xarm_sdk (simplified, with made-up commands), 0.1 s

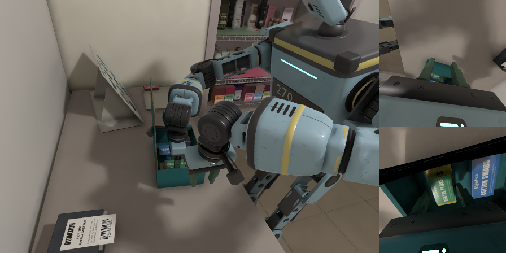R 526 0 897, 0 -2 -100, -11 -99 2, 64. L 504 195 1018, 0 -18 -98, 100 1 0, 40. Base. Camera 684 559 1459, -28 -78 -56, -95 29 7
right.set_servo_cartesian([526.0, 0.3, 896.6, 179.1, -0.3, -6.1])
right.set_gripper_position(495)
left.set_servo_cartesian([503.9, 195.2, 1017.8, 179.9, 10.3, 90.5])
left.set_gripper_position(312)
base.move(0.0, 0.0, 0.0)

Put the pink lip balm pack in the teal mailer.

right.set_servo_cartesian([526.1, 0.2, 899.4, 179.3, -0.5, -6.1])
left.set_servo_cartesian([504.0, 195.2, 1018.6, 179.9, 10.3, 90.5])
base.move(-0.1, 0.0, 0.0)
